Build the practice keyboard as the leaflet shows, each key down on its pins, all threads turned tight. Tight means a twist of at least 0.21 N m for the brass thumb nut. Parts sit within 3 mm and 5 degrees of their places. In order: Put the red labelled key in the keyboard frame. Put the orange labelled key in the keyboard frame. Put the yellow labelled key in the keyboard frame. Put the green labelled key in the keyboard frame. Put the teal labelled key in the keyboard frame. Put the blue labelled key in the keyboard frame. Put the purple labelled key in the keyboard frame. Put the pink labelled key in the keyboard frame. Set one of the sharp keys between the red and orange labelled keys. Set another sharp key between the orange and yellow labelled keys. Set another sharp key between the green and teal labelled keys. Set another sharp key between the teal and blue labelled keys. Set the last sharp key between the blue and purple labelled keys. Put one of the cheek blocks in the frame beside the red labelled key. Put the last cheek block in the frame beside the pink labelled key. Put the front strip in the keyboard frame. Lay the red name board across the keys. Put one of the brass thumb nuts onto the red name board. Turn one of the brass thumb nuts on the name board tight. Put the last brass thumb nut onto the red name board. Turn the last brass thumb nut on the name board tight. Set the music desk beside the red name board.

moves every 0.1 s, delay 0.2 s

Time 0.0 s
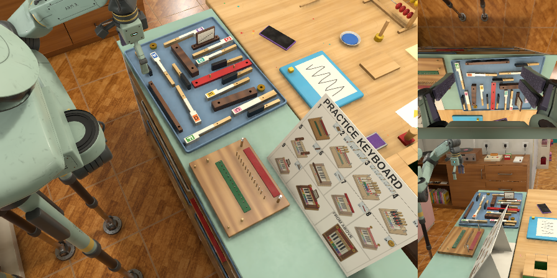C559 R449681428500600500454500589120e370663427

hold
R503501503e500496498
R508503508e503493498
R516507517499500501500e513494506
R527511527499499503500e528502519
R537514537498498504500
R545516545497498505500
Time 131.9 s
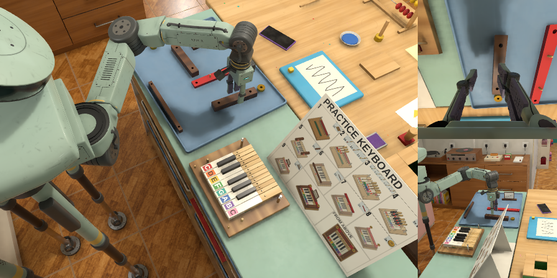C559 R525730436500600499459501591042e439685453

R500514505
R500507499
R500502499
hold
hold
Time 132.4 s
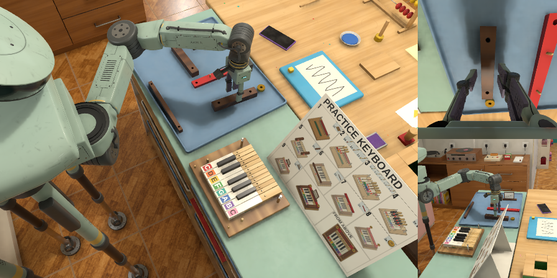C559 R525737441500600500459500591042e437689454

R500505500
R500510500
R499510500
R500507500
R500504500
hold
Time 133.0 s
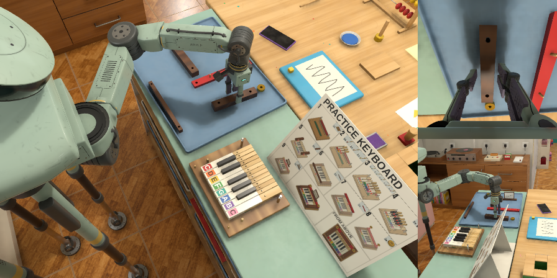C559 R525740441500600500459500591042e436691455

hold
R500500500500500500460
R500500500500500500460
R500500500500500500460
R500500500500500500463
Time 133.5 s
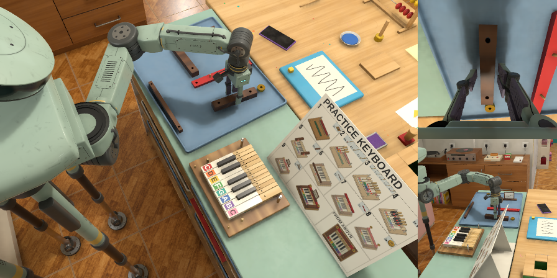C559 R525741441500600500459500591042e436692455

hold
hold
hold
hold
hold
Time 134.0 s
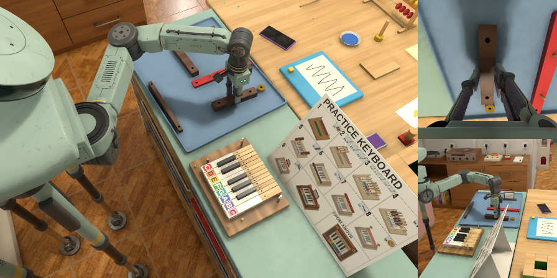C559 R525741441500600500459500591030e436692455

hold
R500494500
R500486499
R499473494e501483498
R498464486e502478497
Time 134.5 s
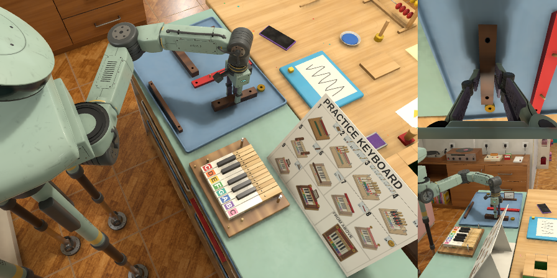C559 R525741441500600500459500591029e436692455

R495463474e501470495
R493469461500499500500e499465493
R491480452500498500500e502473493
R490488445499498500500e506485495
R490495442499498500500e511490495
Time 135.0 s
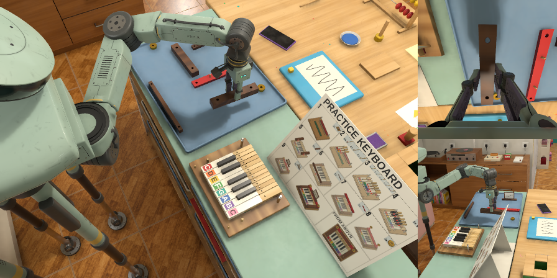C559 R523724430500600501458500591029e436678453

R490499441499498501500e516490494
R490501444499498501500e518492494
R491502450499498500500e520500496
R492504457
R494505468499499500500
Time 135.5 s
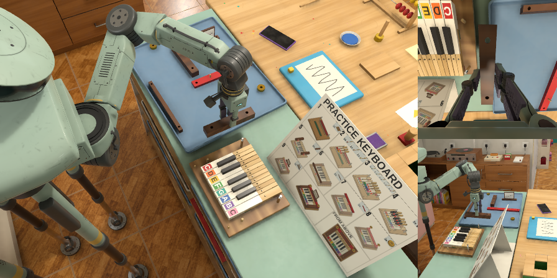C559 R517721400500600501455499589029e443671449

R497505480
R499505490
R499504496
hold
hold
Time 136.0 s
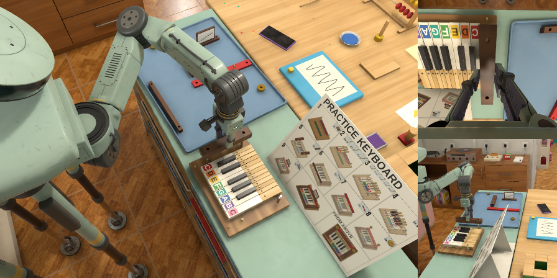C559 R514724385500600500453500588029e450671447

hold
R500501500
R500503500
R500504500
R500505500
R500505500
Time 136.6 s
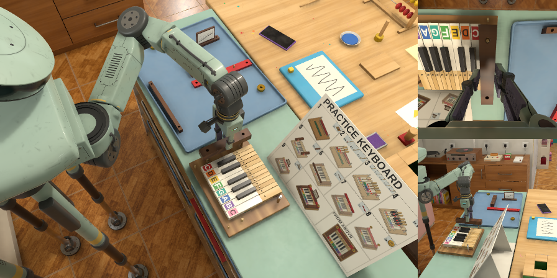C559 R514725384500600500453500588029e450672448

R500505501
R500505501
R500505500
R500505499
R500505500
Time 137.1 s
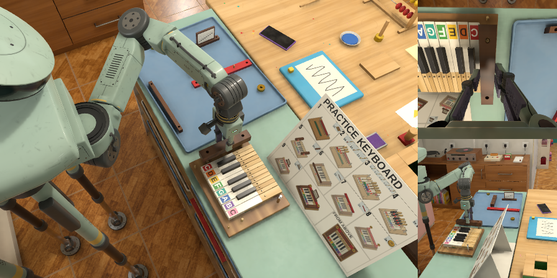C559 R514728385500600500453500588029e450673448

R500505500
R500505500
R500505500
R500505500
R500505500
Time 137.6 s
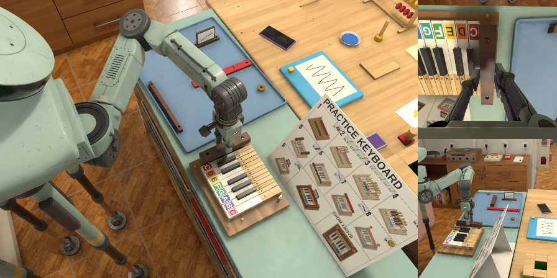C559 R514730384500600500453500588029e451675448

R500504500
R500504500
R500505500
R500505500
R500505500
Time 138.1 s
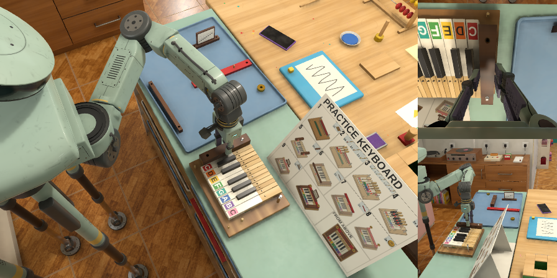C559 R514733384500600500453500588029e451676449

R500505500e499499500
R500505500
R500503500
hold
R500500500
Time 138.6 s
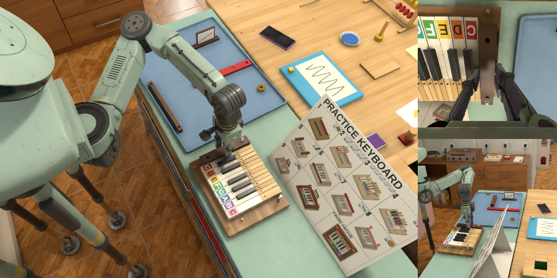C559 R514736384500600500453500588029e451677449

hold
hold
R500500500500500500510
hold
hold
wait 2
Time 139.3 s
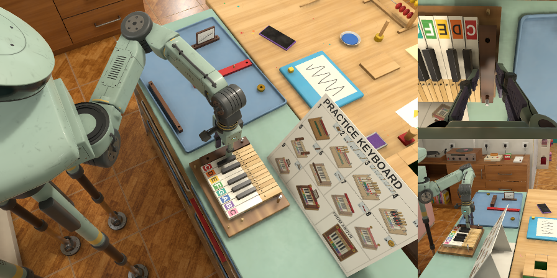C559 R514737384500600500453500588038e451677449

R500500500500500500492
hold
hold
hold
hold
R499496501
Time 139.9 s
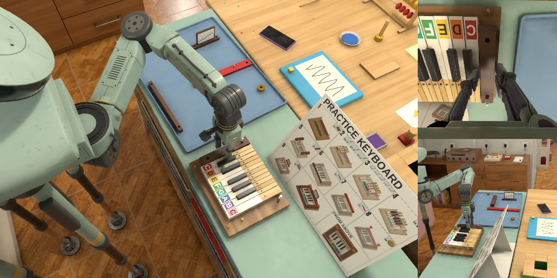C559 R514736384500600500453500588031e451677449

R498492505500500500511
R495492516500501500500
R490495529500504500500
R485498543500510500500e460510511
R482500552500516500500e453513510
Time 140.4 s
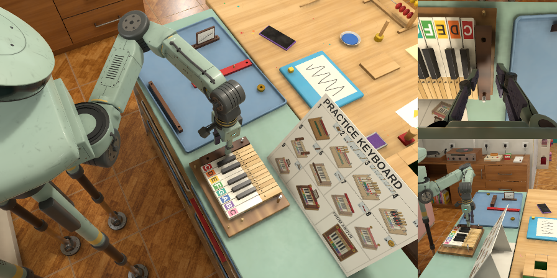C559 R513734387500600500454500589039e448677450

R480500558500523500500e450517508
R479500560501529501500e452520506
R479500559501531501500e459518502
R479501559501531500500e458508498
R479500560501531500500e460499495
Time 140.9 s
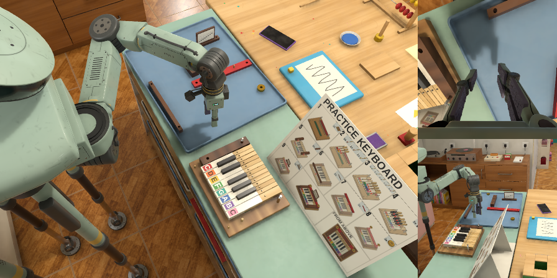C559 R503733416500600500488501599042e423685455

R479500561501532501500e468502495
R479500560501532501500e472499494
R480500559501532500500e476492493
R480500559501531500500e483497495
R479501561501531500500e488504497
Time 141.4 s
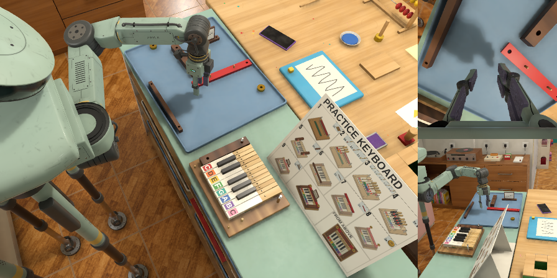C559 R492734448500600499545501589042e403688453

R481503556501525500500e494506499
R481502553501519500500e495505499
R485503543501512500500e499503500
R489506535501506500500e502502501
R494507521e502502501
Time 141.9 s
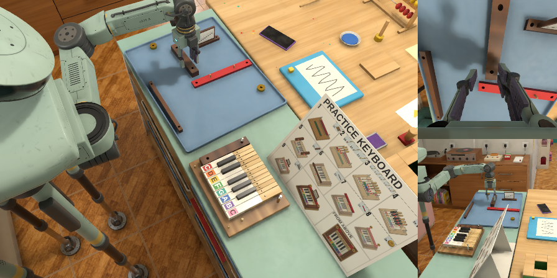C559 R481734479500600499582501557042e397689451

R498507510501501500500e501505501
R500504503e499504500
hold
hold
hold
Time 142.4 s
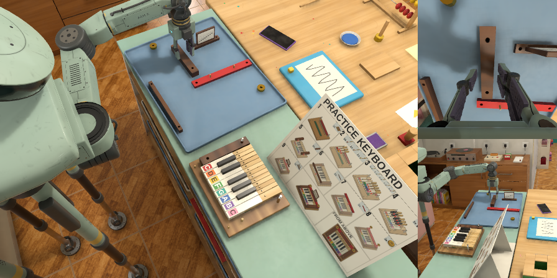C559 R477737490500600499585500552042e397691451

hold
R501505500
R500510500
R500510500
R500508500
